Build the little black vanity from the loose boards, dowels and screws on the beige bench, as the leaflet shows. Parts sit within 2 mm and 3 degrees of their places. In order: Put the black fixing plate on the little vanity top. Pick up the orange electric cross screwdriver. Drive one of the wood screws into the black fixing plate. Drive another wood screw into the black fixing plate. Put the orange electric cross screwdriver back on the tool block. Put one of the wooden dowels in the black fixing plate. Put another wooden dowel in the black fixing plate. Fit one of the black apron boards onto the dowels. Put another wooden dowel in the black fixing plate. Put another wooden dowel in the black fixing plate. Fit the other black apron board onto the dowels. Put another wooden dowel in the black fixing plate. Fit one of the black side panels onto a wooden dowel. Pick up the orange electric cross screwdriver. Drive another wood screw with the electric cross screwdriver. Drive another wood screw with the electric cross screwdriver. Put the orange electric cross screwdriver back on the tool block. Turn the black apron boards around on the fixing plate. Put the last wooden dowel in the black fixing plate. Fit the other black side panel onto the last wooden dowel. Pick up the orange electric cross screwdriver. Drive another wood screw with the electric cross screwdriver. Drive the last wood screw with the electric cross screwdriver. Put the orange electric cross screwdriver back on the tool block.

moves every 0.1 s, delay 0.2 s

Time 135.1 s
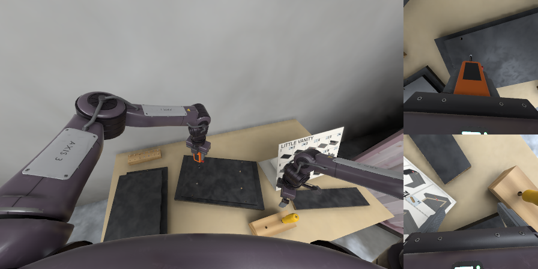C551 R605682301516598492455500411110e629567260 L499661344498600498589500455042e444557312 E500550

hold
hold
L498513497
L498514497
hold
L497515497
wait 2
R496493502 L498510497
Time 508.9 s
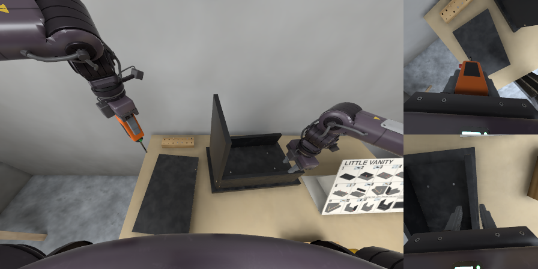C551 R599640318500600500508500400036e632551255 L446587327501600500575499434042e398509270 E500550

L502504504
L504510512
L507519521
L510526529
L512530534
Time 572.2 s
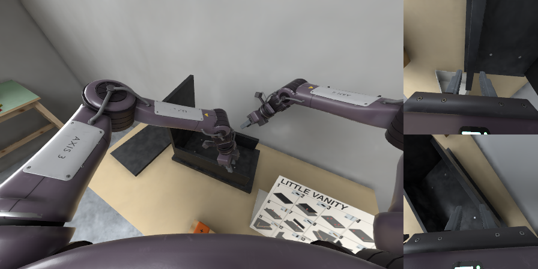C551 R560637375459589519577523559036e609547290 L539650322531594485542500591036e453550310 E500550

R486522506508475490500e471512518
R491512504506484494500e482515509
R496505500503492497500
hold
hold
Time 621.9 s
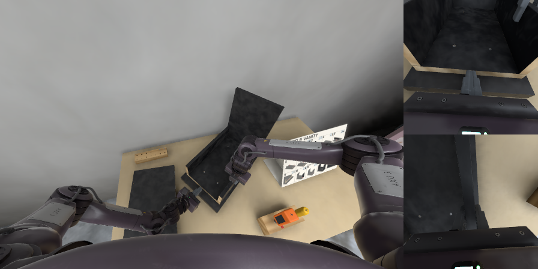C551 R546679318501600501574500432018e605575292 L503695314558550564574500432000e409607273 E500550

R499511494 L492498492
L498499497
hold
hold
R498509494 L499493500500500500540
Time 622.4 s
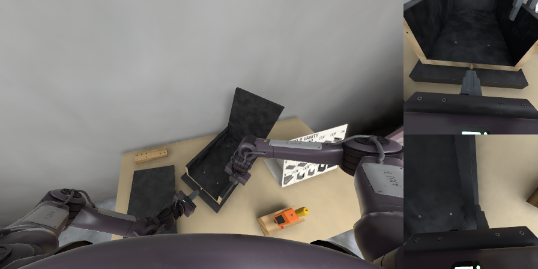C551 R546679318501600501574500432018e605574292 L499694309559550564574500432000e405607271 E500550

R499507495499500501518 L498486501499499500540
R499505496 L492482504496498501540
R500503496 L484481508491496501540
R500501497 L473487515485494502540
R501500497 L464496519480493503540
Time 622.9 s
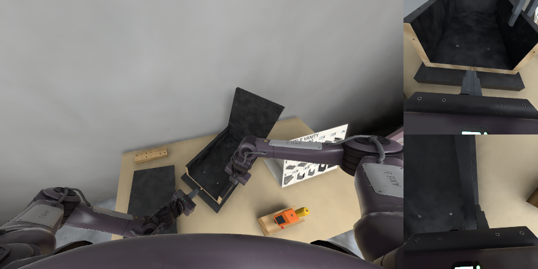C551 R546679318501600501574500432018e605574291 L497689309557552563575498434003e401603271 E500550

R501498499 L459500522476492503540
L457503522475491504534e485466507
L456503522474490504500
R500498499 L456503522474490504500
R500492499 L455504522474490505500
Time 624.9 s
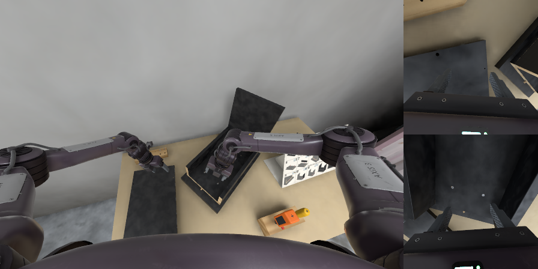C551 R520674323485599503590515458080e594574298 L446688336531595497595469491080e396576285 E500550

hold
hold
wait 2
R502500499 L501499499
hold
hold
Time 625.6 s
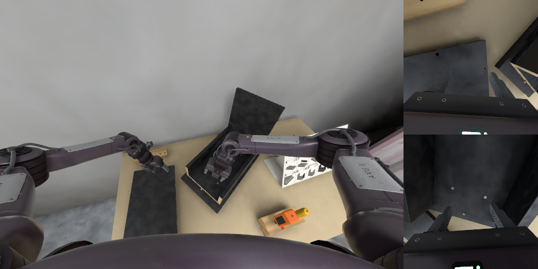C551 R520677324485599504590516459080e594576298 L446688336531595497595469491080e396576285 E500550

hold
B497501505
B489502518
L500499497 B478504536
B469506551
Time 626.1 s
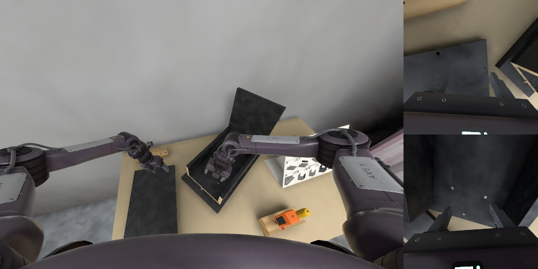C551 R520677323484599504590516459080e594576297 L445688336530595497595469491080e396576286 E500550

B464507558
B464507558
B469506550
B478505536
B490502518
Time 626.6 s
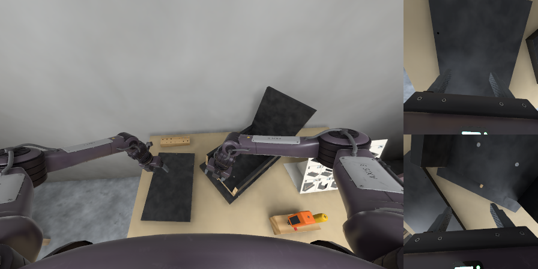C551 R521677324485599504590516459080e598576299 L446688336531595498595469491080e398576290 E500550

hold
hold
hold
hold
hold
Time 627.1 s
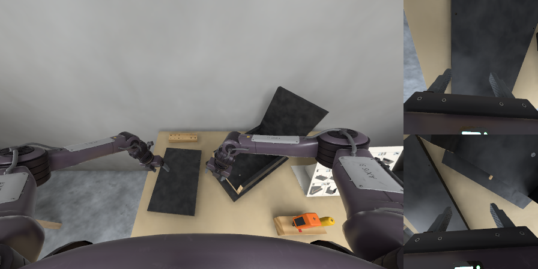C551 R520678324484599504590516459080e593576297 L446688336530595497595469491080e396576285 E500550

hold
hold
hold
hold
R493502501501497501500
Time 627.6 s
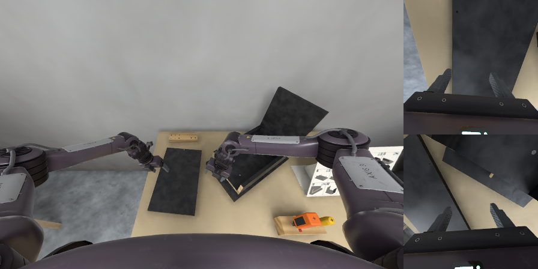C551 R520677324485599504590516459080e594576298 L446688336531595497595469491080e396576286 E500550

R483506503501494503500 L499498498
R471511506502491504500
R461515509503487506500 L499499500
R456516511504486507500
R458516510503486507500
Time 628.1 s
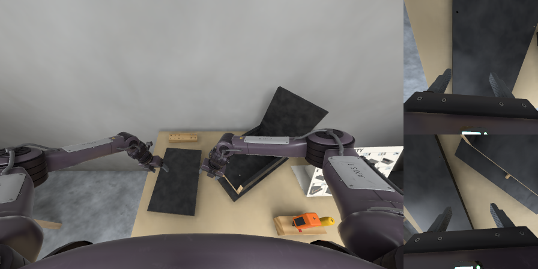C551 R510681326479598504593521470080e589578300 L445688336530595497595469491080e395576285 E500550

R468511507503489505500
R480507504502493504500
R491502501
R499500499501499501500
hold
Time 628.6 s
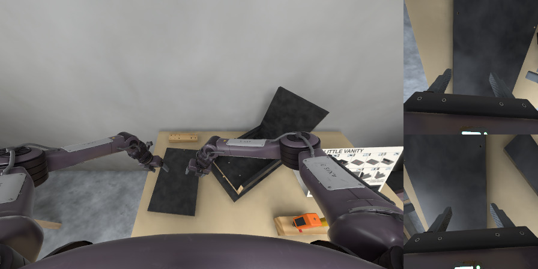C551 R493688331470595503595531490080e574584302 L446688336531595497595469491080e396576285 E500550

hold
R501503500 L501503499
R500507499 L501508499
R499513498 L502514498
R499518499500501499500 L503517498500501499500
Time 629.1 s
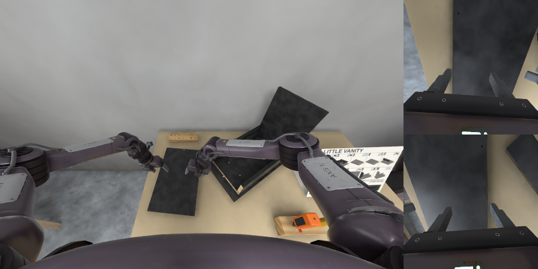C551 R493689331469595504595531491080e574584302 L445689336531595497595469491080e396576285 E500550

R499519499 L502518499
R499517499 L502517499
R499514499 L502514499
R499510499 L502511498
R499506499 L502506498
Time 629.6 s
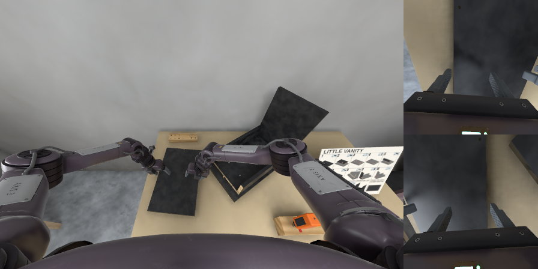C551 R492699331470595504595530490080e569589300 L446699336532595497594468490080e400582287 E500550

R500503499 L503503499
R501501499 L502501499
R501500499
hold
hold
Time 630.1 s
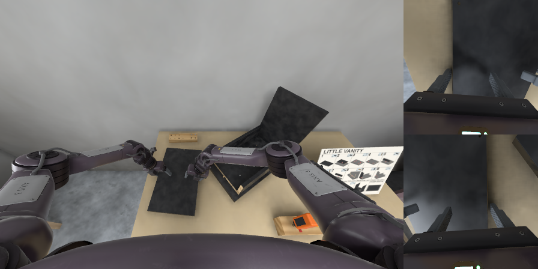C551 R491702331470595504595530490080e566591299 L447702336531595497594468490080e402584287 E500550

hold
hold
L501498499
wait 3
R499499499 L502499499
R497499499 L505499498
R495499499 L507499498
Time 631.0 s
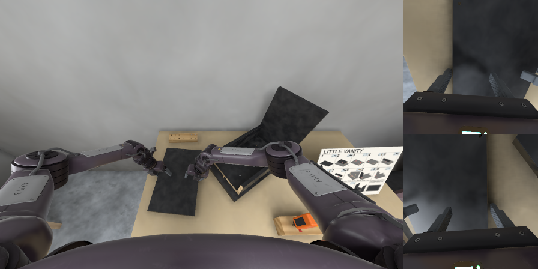C551 R491702331470595504595530490080e566591299 L447702336531595497594468490080e402584287 E500550

R494499500 L509499498
R491499500500500501500 L512499497
R488499500 L514499497
R487498500 L515498497
L515498497
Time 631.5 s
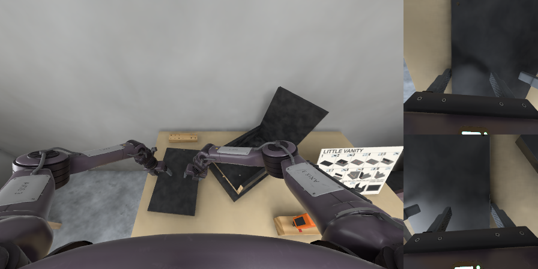C551 R490702331473596503596528489082e563592300 L448702336529596497595471490082e403584288 E500550

hold
hold
R486495500 L516496497
R484491501 L519491496
R482486497 L520486493
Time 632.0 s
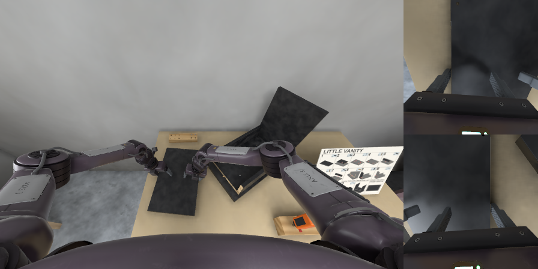C551 R490702331474597503596526489083e562591300 L448702336528596498596472490083e403584288 E500550

R480480491501499506506 L519482487499501495506
R479480481 L519483478500501494500
R477484471501499507500 L518488467500500494500
R475490463 L518494459
R474492460500499507500 L518496456499500493500
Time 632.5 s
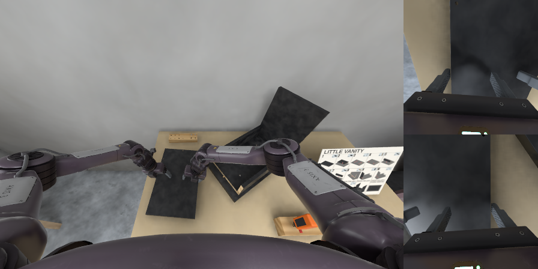C551 R489698325476597502597524491084e564590300 L447697329526597498596474492083e398581284 E500550

R474493460500498508500 L518497455499499493500
R474493459501498508500 L518497455
R474493459500499508500 L518497456500500492500
R474493461500499508500 L518497458500500492500
R475493467500499508500 L519497465
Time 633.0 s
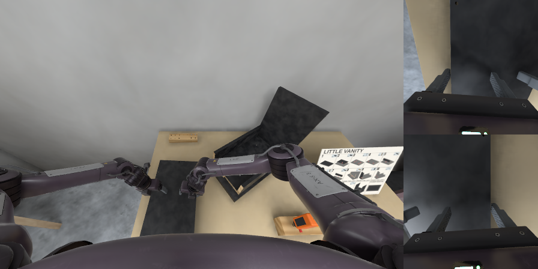C551 R486699305476597502597524494084e568593298 L445698307525597499597475495084e387579272 E500550

R476492477 L520497475499501492500
R478491486 L522496485499501492500
R478491494 L523495493
hold
R479491499
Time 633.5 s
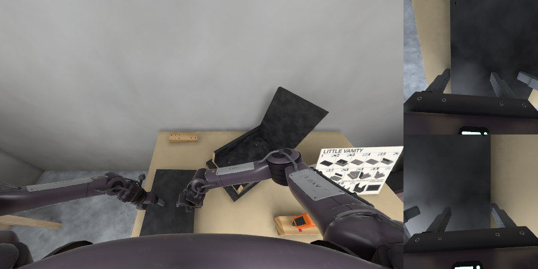C551 R485699292477597501597523496084e568597296 L443698294525597499597475497084e382577264 E500550

L523494497500501492500
hold
hold
hold
R479491497 L523495496
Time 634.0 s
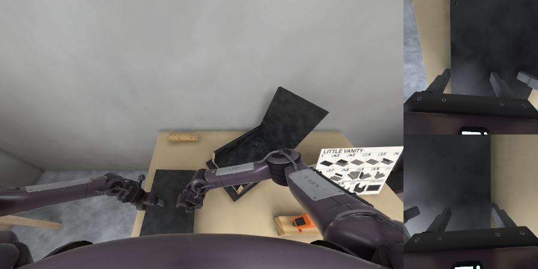C551 R484700292477597501597523496084e568597296 L443698294525597499597475497084e382577264 E500550

R479490491 L523495491
R478490483501500508500 L521494481500501492500
R478489474501499507500 L520494471
R477489467 L520495465500500491500
R477490465500500507500 L520495464
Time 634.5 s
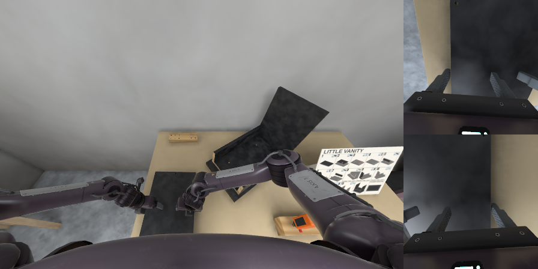C551 R484699287477597501597523497084e568598295 L442698288525597499597475498084e381576261 E500550

R478490470 L520494470500501491500
R479491479 L521494478500501491500
R480491488500500507500 L522494487
hold
hold
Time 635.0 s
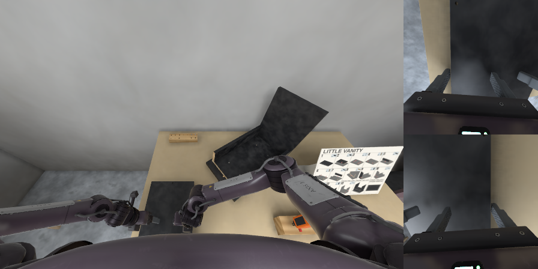C551 R483699274478597501597522499084e567601293 L441698275527596500596473499084e378574254 E500550

L523495498
hold
R481492498
R481493498 L522496498
R480496498 L522499498
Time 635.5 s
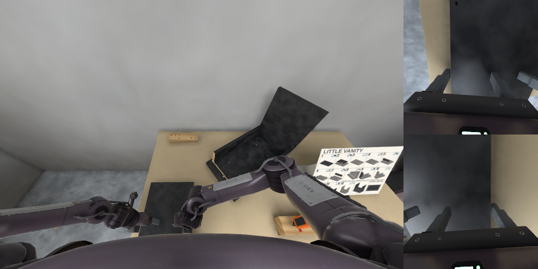C551 R482699273478598501598522499084e566602293 L441698274527596500596473499084e377574253 E500550

R480499498501501508500 L522501498
R481499499 L522502499501502492500
R481497499 L523501499
R481496499 L523499498
R481495498 L523498498
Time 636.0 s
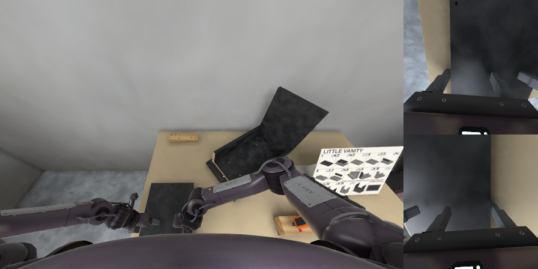C551 R482702273477597502597523499084e566603292 L440701274527596501596473499084e378575254 E500550

R481494498
L523497498500501492500
hold
hold
R484493498 L520497498
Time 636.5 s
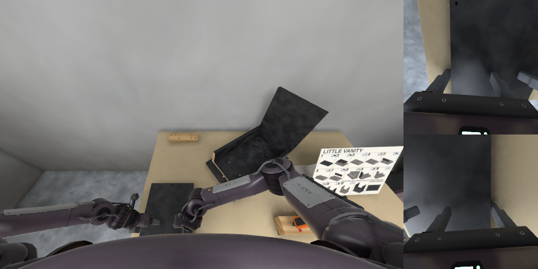C551 R482703273478598502598522499084e565603292 L440702274526597501597474499083e378576255 E500550

R487493498 L517497498
R490494498 L514497498
R493493498 L511496498
R497491499 L507494498
R500487499 L503490499
R502480500 L501482500
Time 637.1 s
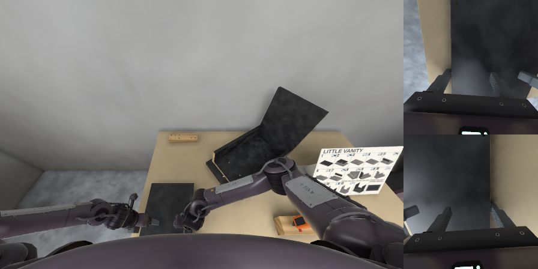C551 R483702273475597502597525499082e567603292 L440702274529596500596471498081e378575254 E500550

R502474500500501501510 L500475503502499497490
R503470499 L501474513504496494500
R502468499 L502477525506493491500
R501473500500500500496 L504481538509488486468
R501481500 L505485547511485482500
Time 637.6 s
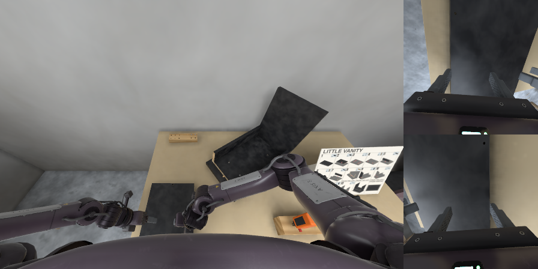C551 R483691273471596502596529498084e572599294 L440692276537593504593463500075e375568248 E500550

R501490500 L505486552512484480500
R501497499 L505486553513484480500
L505487550512484481500
L504488545511486483500
L503490533509489487500
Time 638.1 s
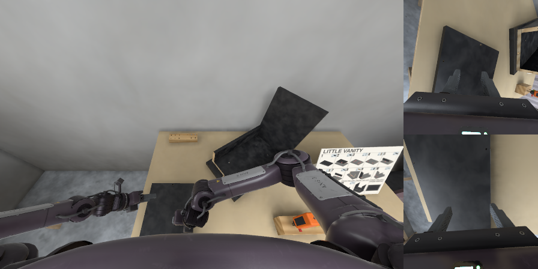C551 R484682273471596502596529498080e574597296 L442684302560573534574434512043e375568247 E500550

L502493521506492492500
L502497509503496496500
L501499502
hold
hold
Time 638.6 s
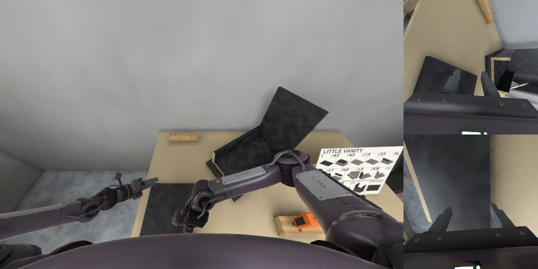C551 R484682273472596502596529498080e574597296 L443680318565554553556418514043e377575250 E500550

hold
B497497505
B493492513
B488485523
B483479532
B478473540
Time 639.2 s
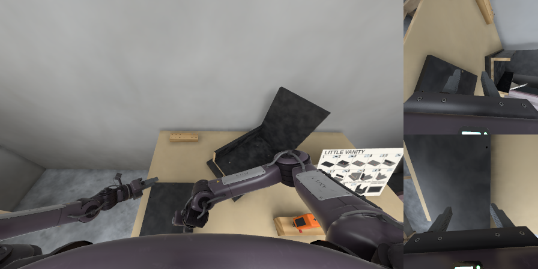C551 R484682272472596502596528498080e574597294 L444680318565553553555418514043e378575249 E500550

B474467548
B471462556
B468458562
B466455567
B464452572
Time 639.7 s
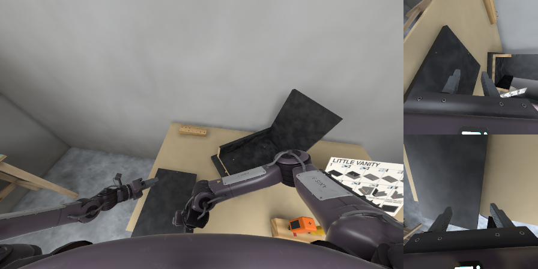C551 R484682273472596502596528498080e575597295 L444680318565553554556418514043e378575250 E500550

B462449575
B461447577
B461446579
B460446580
B461447578
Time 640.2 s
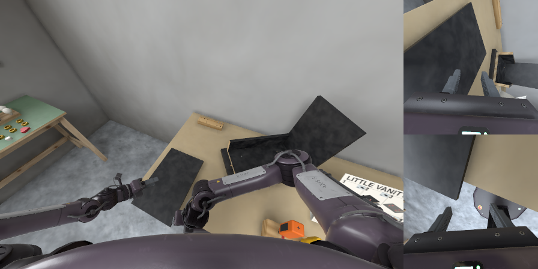C551 R484682273472596502596528498080e575597296 L444680319565553554556418514043e378575250 E500550

B462448576
B463450573
B465453569
B468457564
B470461558
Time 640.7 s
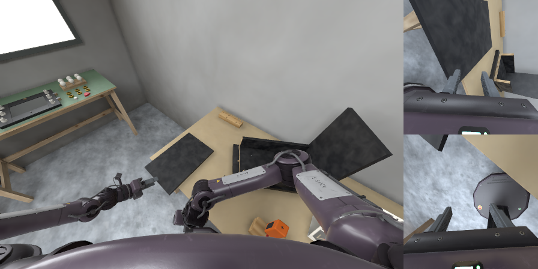C551 R484682273472596502596528498080e574597296 L444680319565553554556418514043e377575251 E500550

B473467550
B478472543
B482477535
B486483526
B491490516
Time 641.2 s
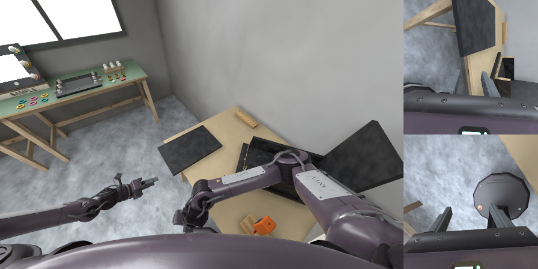C551 R483682274471596502596529498080e573597297 L443680319565553554556418514043e376576251 E500550

B496496507
hold
hold
hold
hold
